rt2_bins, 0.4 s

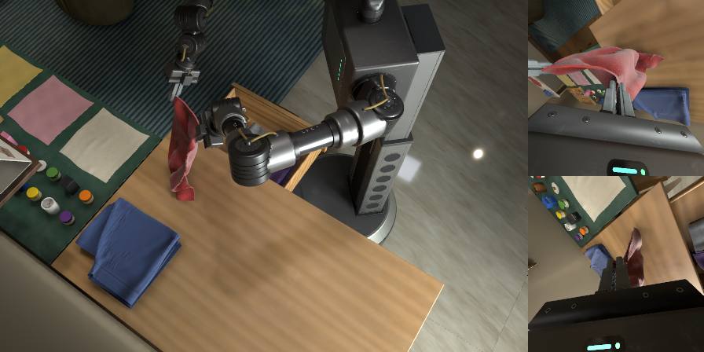R 651 -89 1078, 46 34 -82, -77 -30 -56, 3. L 574 85 1078, 48 -28 -83, -6 93 -35, 4. Base. Camera 443 972 2482, -4 -45 -89, -99 13 -3

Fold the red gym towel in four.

0 115 123 173 153 141 97 255 131 134 173 133 119 114 247 128 128 128
